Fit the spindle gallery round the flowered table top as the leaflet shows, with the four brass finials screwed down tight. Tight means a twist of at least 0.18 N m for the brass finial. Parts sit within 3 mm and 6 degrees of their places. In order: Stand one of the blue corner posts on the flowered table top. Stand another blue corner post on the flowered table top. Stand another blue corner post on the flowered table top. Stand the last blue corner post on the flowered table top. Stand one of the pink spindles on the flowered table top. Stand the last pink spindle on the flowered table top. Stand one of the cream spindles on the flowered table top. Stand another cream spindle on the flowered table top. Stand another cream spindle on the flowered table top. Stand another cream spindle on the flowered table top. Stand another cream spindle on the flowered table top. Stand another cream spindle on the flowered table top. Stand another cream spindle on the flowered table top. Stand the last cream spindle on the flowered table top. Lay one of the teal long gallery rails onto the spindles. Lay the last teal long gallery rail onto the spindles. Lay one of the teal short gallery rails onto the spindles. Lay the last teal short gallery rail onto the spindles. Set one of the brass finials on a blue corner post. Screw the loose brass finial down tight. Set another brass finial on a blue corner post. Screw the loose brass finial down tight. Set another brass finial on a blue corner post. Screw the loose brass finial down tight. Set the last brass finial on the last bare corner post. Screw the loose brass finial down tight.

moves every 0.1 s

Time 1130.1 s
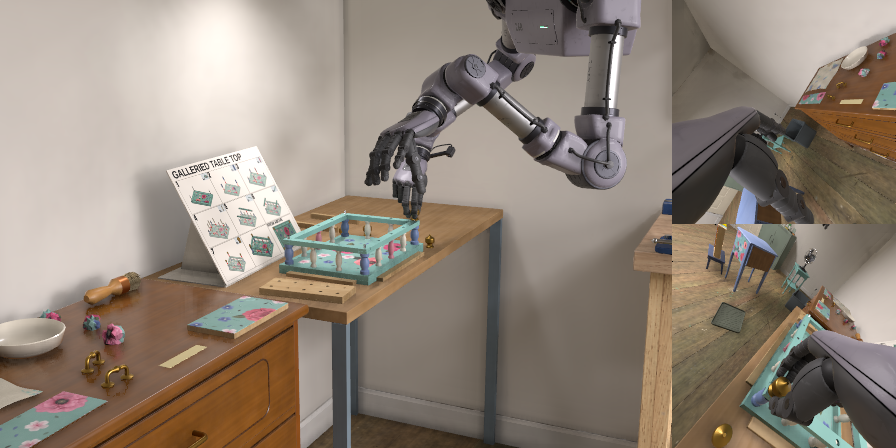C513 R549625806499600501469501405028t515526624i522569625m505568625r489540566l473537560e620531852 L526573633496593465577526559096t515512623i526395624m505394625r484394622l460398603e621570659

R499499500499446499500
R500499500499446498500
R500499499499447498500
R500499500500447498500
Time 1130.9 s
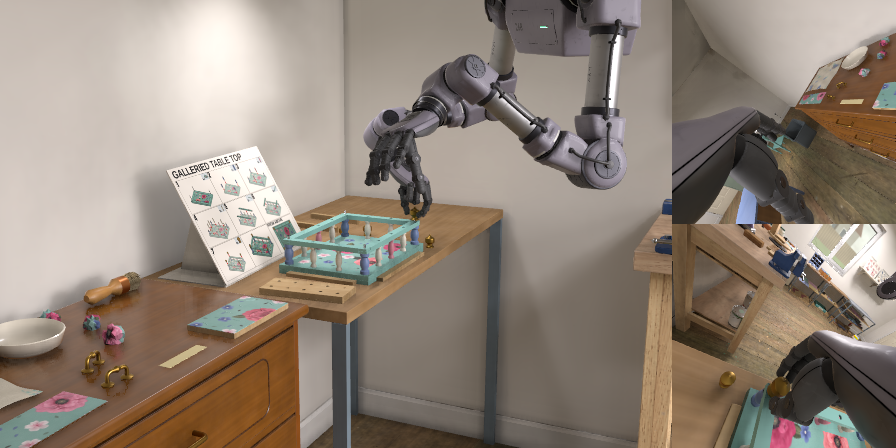C513 R549624806500600499578500438028t515526624i522569625m505568625r489540566l473537560e604555832 L526573633496593464577526559096t515512623i526395624m505394625r484394622l460398603e621570659

hold
hold
hold
hold
R501500500
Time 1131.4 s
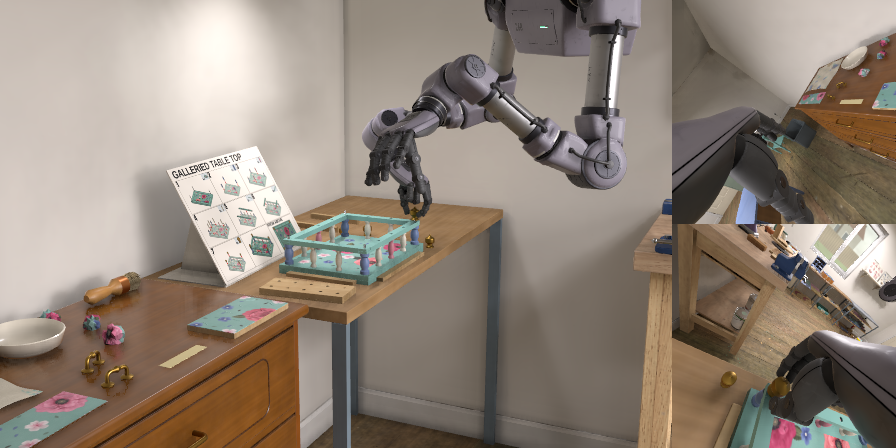C513 R549624806500600500579500438028t515526624i522569625m505568625r489540566l473537560e603556831 L526573633496593465577526559096t515512623i526395624m505394625r484394622l460398603e621570659

hold
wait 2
Rt500501500i500498500m500499500
Rt500504500i499495500m500496500
R500500500500501500500i499495500
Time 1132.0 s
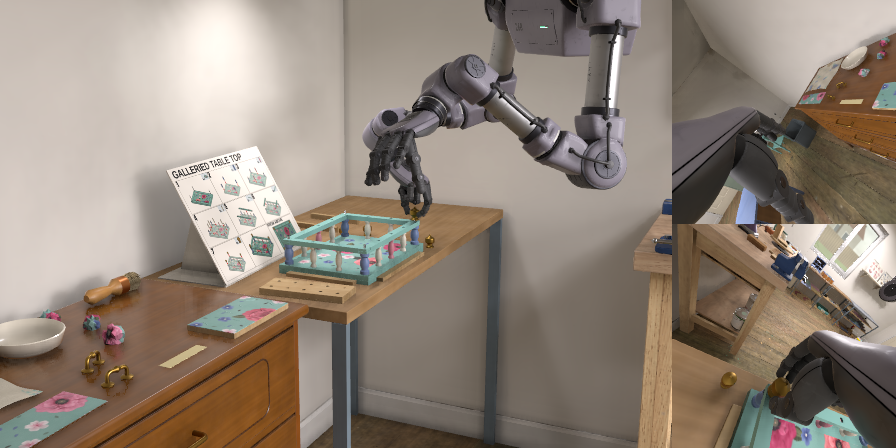C513 R549624806500600500579500438025t515527624i522567626m505567625r489540566l473537560e603556831 L526573633496593465577526559096t515512623i526395624m505394625r484394622l460398603e621570659

Rt500504500i499494500m500496500
R500500500500501500500t500499500i500499499m500496500
R500500500500501500500t500502500i500497499m500499500
Rt501508498i500495499m500498499r500500499l500500498
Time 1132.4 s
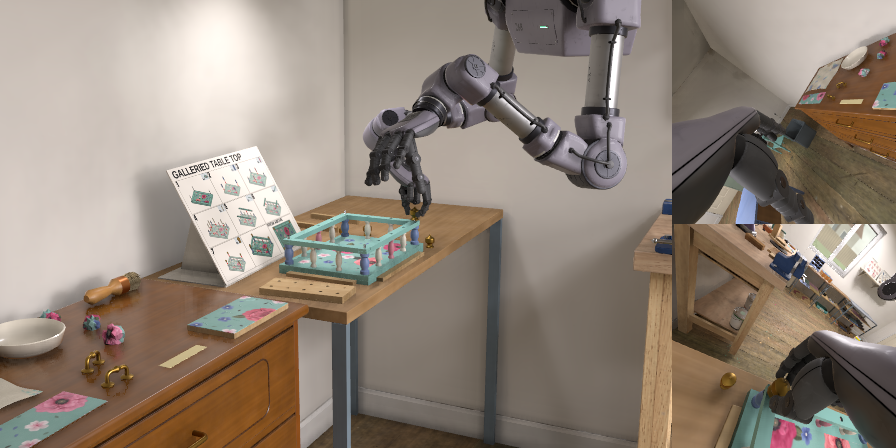C513 R549624806500600500578500437022t515527624i522564625m505564625r489540566l473537560e603555831 L526573633496593465577526559096t515512623i526395624m505394625r484394622l460398603e621570659

R500500500500502500500t501514497i499493499m500496498r500500497
R500500500500507500500t501515496i499492498m500494498l500500497
R500500500500515500500t501515496i499491497m500493497r500500497
R500500500500531501500r500500497l500500498
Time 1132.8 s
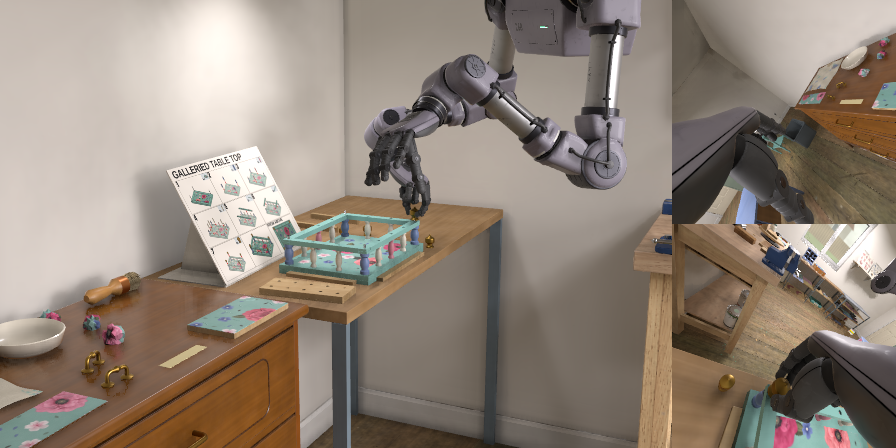C513 R549624806500600500571500429019t514529624i522563626m505563625r489540563l473537557e604553834 L526573633496593465577526559096t515512623i526395624m505394625r484394622l460398603e621570659

R500500500500545501500t503515496l500500498
R500500500500553500500m500494498r500500497l500500498
R500500500499555500500
R500500500499555501500r500501497l500501498
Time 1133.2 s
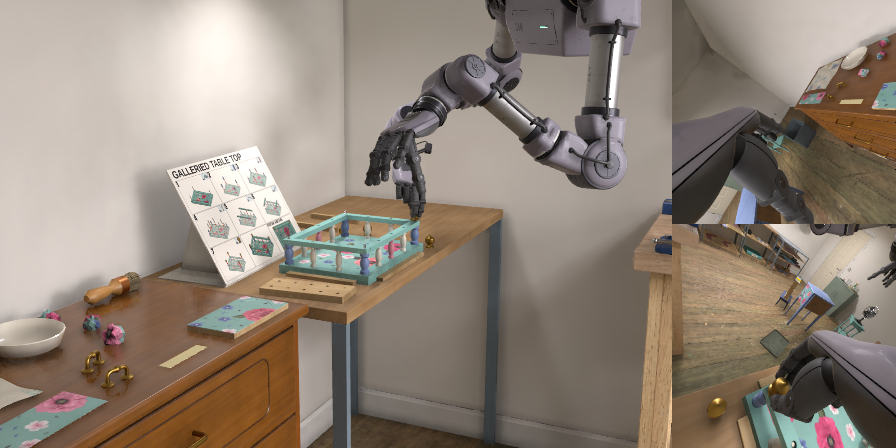C513 R549624806501600501510501401019t515529624i522563625m505563625r489540559l473537555e611537849 L526573633496594465577526559096t515512623i526395624m505394625r484394622l460398603e621570659

R500500500500555501500
R500501499500553501500
R500501499500551502500r500501499l500501498
R500500499500550502500
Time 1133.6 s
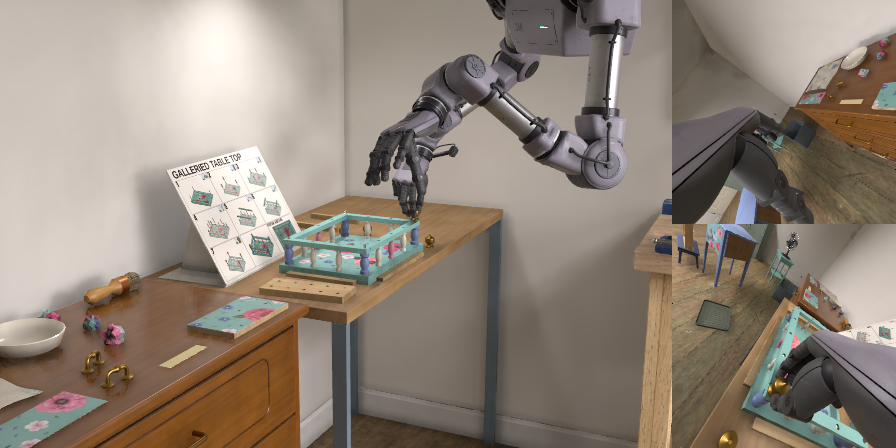C513 R549624806501600500439501421019t515529624i522563625m505562625r488541557l473539553e625531850 L526573633496594465577526559096t515512623i526395624m505394625r484394622l460398603e621570659

R500500498500550501500
R500500499500552501500r500501499l500501499
R499501499501555501500
R499501499501555501500
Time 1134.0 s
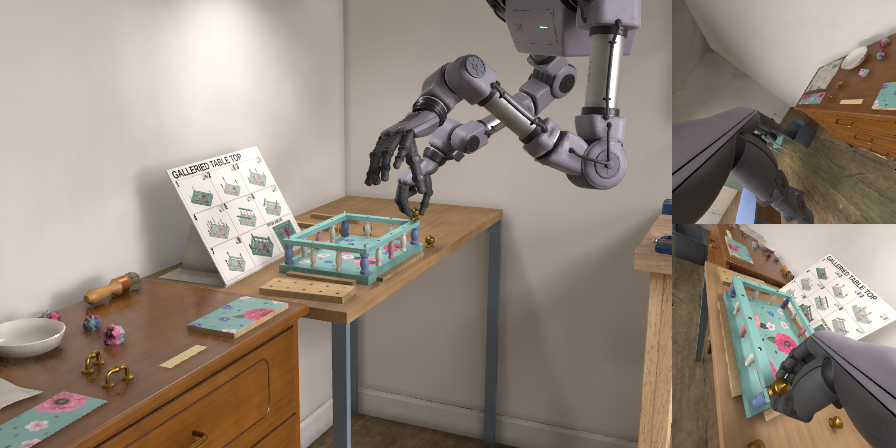C513 R549624806501600499404501471019t514529624i522563625m505563625r488542556l472540551e644543829 L526573633496593465577526559096t515512623i526395624m505394625r484394622l460398603e621570659

R499500499501556501500
R499500499501556500500
R498500499502557500500
R498500500502557500500
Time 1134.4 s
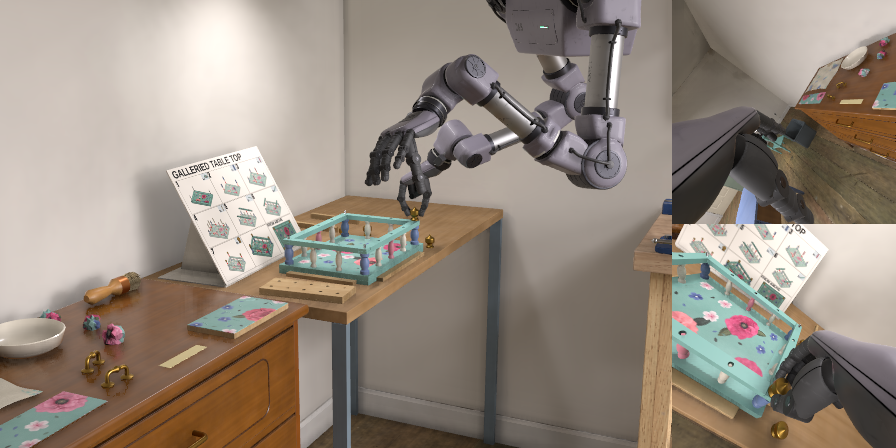C513 R549624806500600499411501546019t514529624i522563625m505563625r488542556l472540551e648554802 L526573633496593465577526559096t515512623i526395624m505394625r484394622l460398603e622570659

R499500500501556500500
R499500500501556500500
R499500500501557499500
R499500500501556499500
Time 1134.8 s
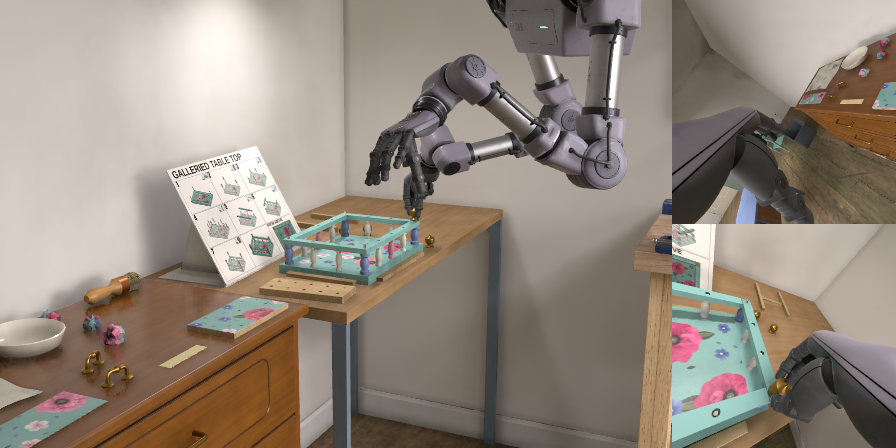C513 R549625806499600499479501598019t514529624i522563625m505563625r488542556l472540551e636564786 L526573633496593465577526559096t515512623i526395624m505394625r484394622l460398603e622570659

R499500500501556499500
R499500500501546499500
R499500500500533498500
R499500500500519498500t505515496r500501500
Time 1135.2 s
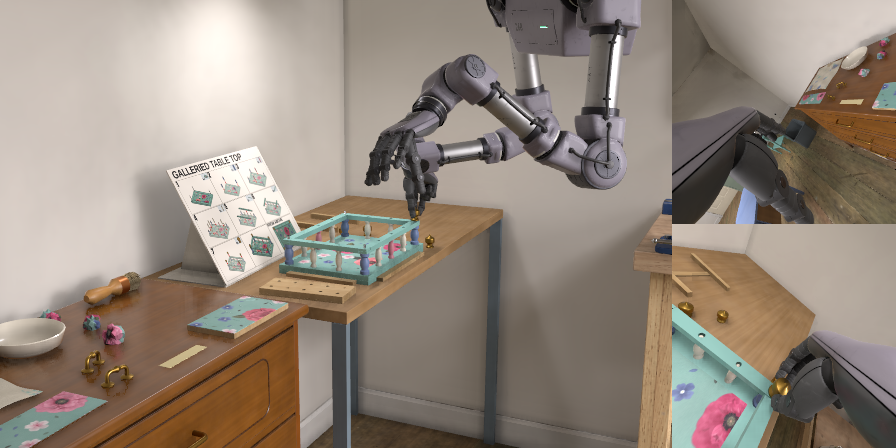C513 R549625806499600500543501591019t514529624i522563625m505563625r488542556l472540551e620569785 L526573633496593465577526559096t515512623i526395624m505394625r484394622l460398603e622570659

hold
hold
Rt504514496i499492498m500494498
Rt502507498i500496499m500497499
R499500500500499500500t499500500i500500499m500501500
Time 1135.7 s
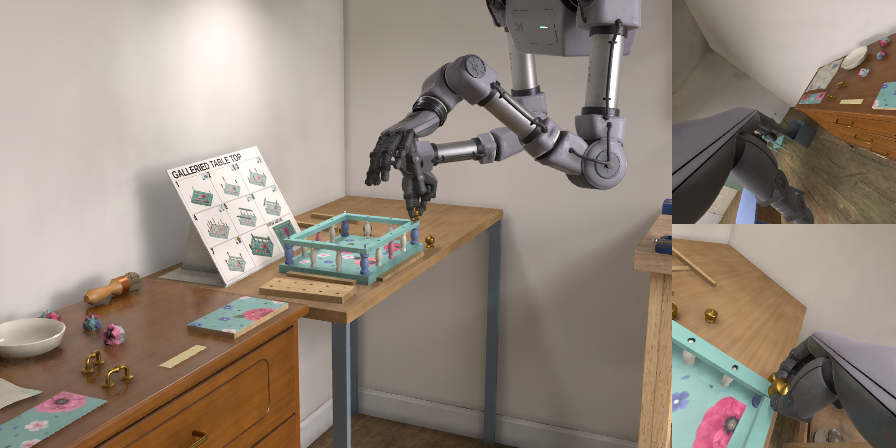C513 R549625806500600500549500587019t515529624i522563625m505563625r488543556l472540551e617570785 L526573633496593465577526559096t515512623i526395624m505394625r484394622l460398603e621570659

Rt500499500i500501500
R499500500500498500500m500501500
R500500500500497500500t500499500i500501500
R500500500500494500500t500499500i500501500m500501500
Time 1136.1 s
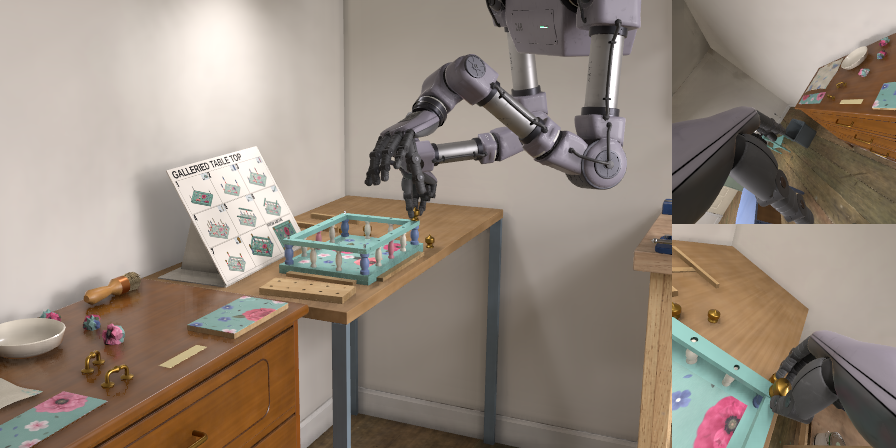C513 R549625806500600500546500589023t514527624i522565625m505565625r488543556l472540551e618569785 L526573633496593465577526559096t515512623i526395624m505394625r484394622l460398603e621570659

R500500499500486500500t500496500i500503500m500503500
R500500499500475500500
R501500499500462500500t500498500
R501500500500453500500t501500500i500501500r500498504l500499504
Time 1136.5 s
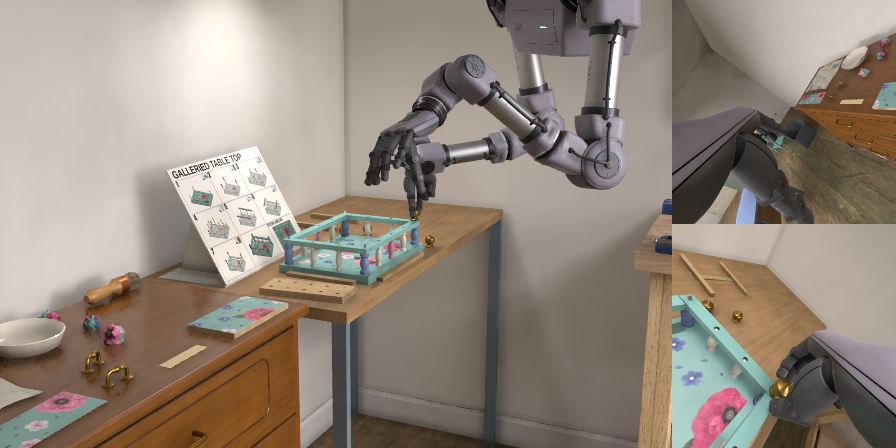C513 R549625806500600499515501599029t514524624i522568625m505568625r488543556l472540551e626568784 L526573633496593465577526559096t515512623i526395624m505394625r484394622l460398603e621570659

R501500500500448501500t501501500r500499505
R501500500500446501500r500499505l500499504
R501500500500446501500r500499505l500499504
R500499500500446501500r500499504l500499504
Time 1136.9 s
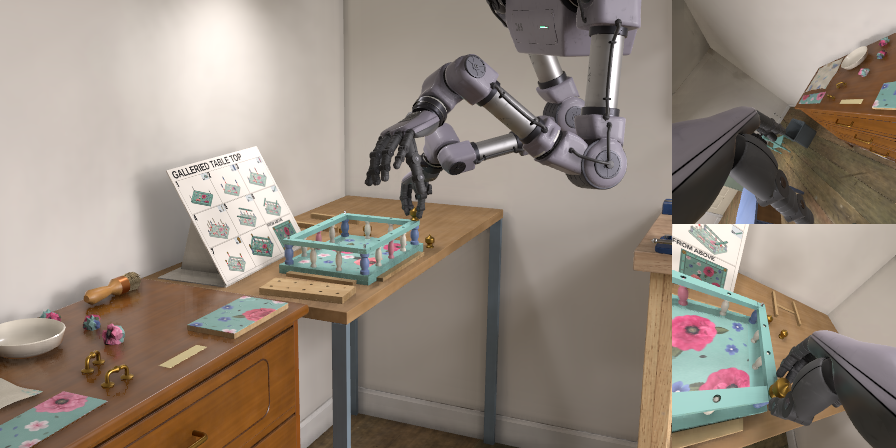C513 R549625806501600500453501588029t515525624i522568625m505568625r488542561l473539555e642560791 L526573633496593465577526559096t515512623i526395624m505394625r484394622l460398603e621570659

R500499500500446501500r500499504
R501499500499447501500l500500502
R501500500499446501500
R501499500499446501500
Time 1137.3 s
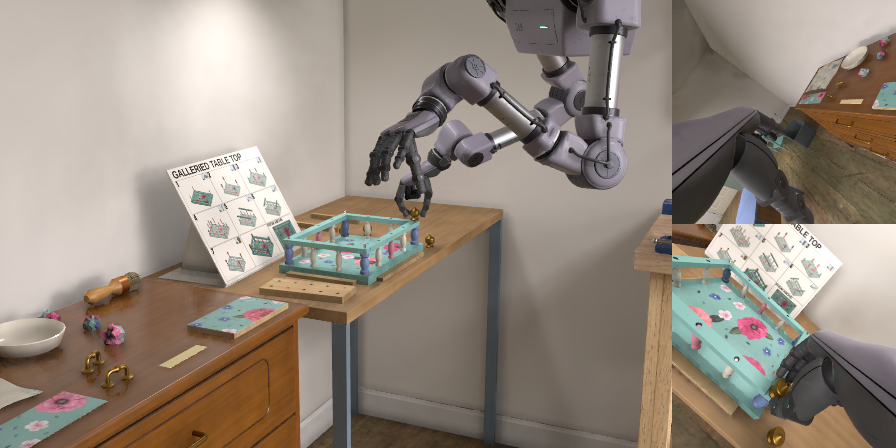C513 R549625806501600501403500523029t515525624i522568625m505568625r489541566l473538559e649550812 L526573633496593465577526559096t515512623i526395624m505394625r484394622l460398603e621570659

R501499500499447500500
R500499500499446500500
R500500501499447500500
R500499501499449500500
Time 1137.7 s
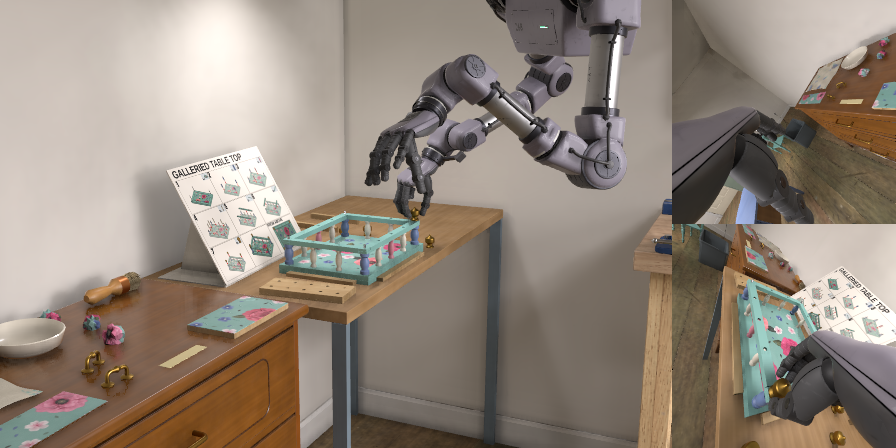C513 R549625806500600501409500459029t515525624i522568625m505568625r489541566l473538559e639538838 L526573633496593465577526559096t515512623i526395624m505394625r484394622l460398603e621570659

R500499501499449499500
R500499501499448499500
R499499501499448499500
R500499499499447499500
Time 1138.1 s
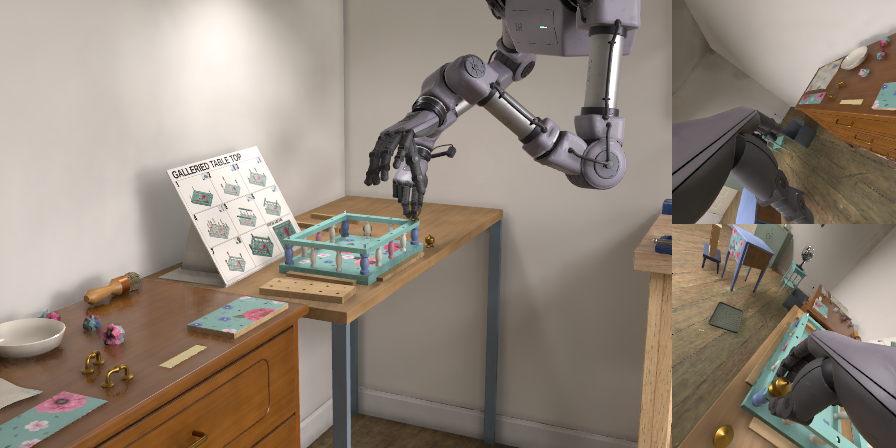C513 R550625806499600501467501406029t515525624i522568625m505568625r489541566l473538559e618531852 L526573633496593465577526559096t515512623i526395624m505394625r484394622l460398603e621570659

R500498499499447499500
R500498499499446499500
R500499500500447498500
R499500500500447498500
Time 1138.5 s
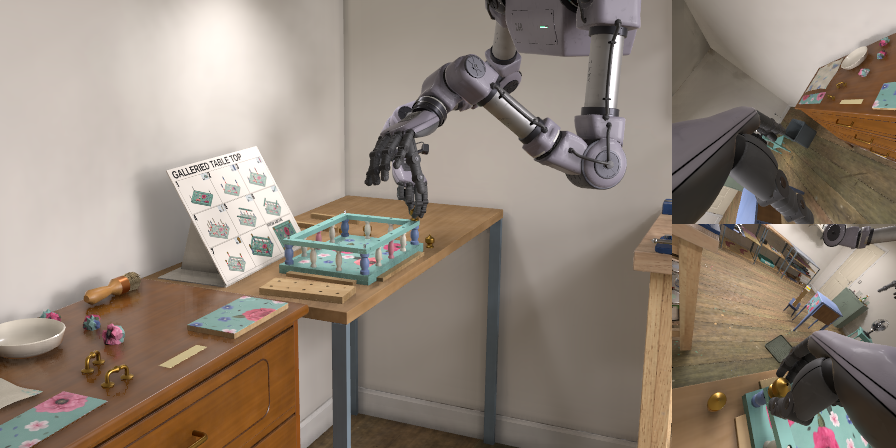C513 R550625806499600500539500408029t515525624i522568625m505568625r489541566l473538559e608543845 L526573633496593465577526559096t515512623i526395624m505394625r484394622l460398603e621570659

R499500500500455499500
R499499500501466499500
R500499501501481499500
R500499500501492499500
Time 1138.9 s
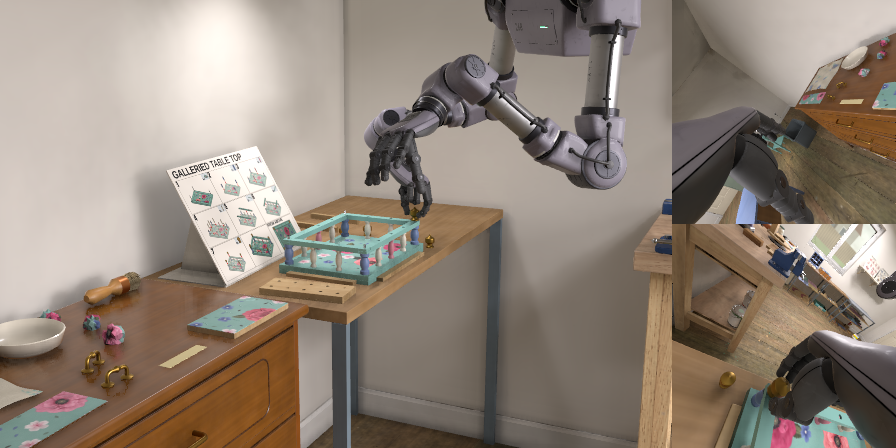C513 R549625806499600499577500436029t515525624i522568625m505568625r489541566l473538559e604555832 L526573633496593465577526559096t515512623i526395624m505394625r484394622l460398603e621570659

R500500501501498499500
hold
Rt500502500i500498500m500499500
Rt500505500i500495500m500495500
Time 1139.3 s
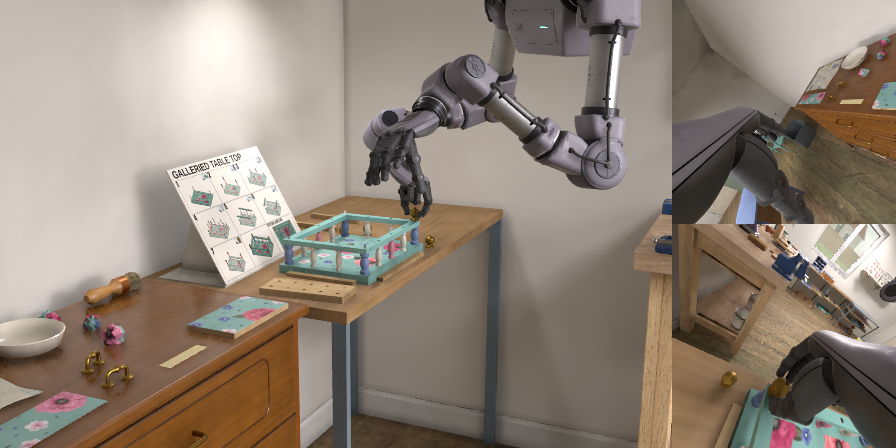C513 R549625806500600500579500439029t515525624i522568625m505568625r489541566l473538559e603556830 L526573633496593465577526559096t515512623i526395624m505394625r484394622l460398603e621570659

R500500500500501500500t500505500i499495500
Rt500505500i499494500m500495500
R500500500500501500500t500500499i500499500m500495500
R500500500500501500500t500503499i500497499m500499499
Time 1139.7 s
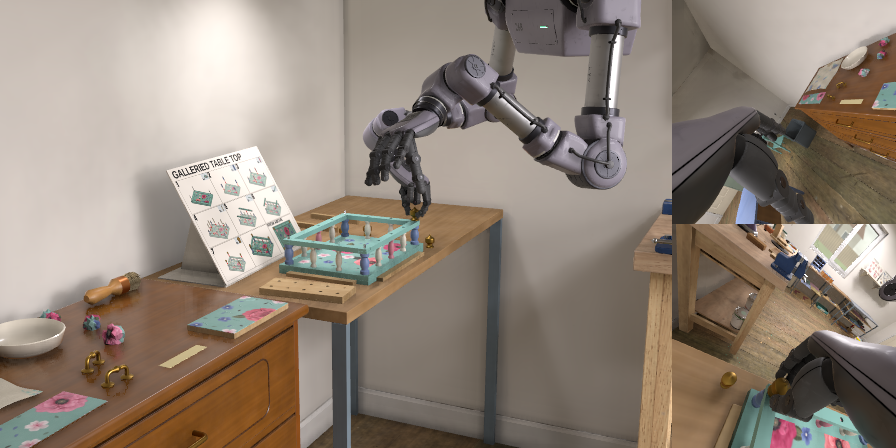C513 R549625806500600500578500438021t515528625i522564626m505563626r489541566l473538559e604555831 L526573633496593465577526559096t515512623i526395624m505394625r484394622l460398603e621570659

Rt501509497i500495498m500497498r500500498l500500499
R500500500500501500500t501512497i500494498m500496498r500500497l500500497
R500500500500502500500
R500499500500506500500r500500497
